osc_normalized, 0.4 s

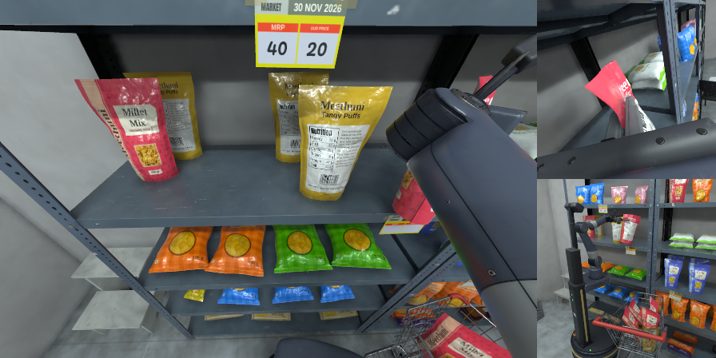R 427 -106 1512, 76 -65 -11, -65 -76 0, 2. Base. Head 13 38. Camera 24 174 1616, 77 18 -61, 23 -97 0

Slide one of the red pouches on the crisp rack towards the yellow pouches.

[0.515, -0.258, -0.010, 0.004, 0.005, 0.337, 0.99, 0.000, 0.000, 0.000, 0.000, 0.000]
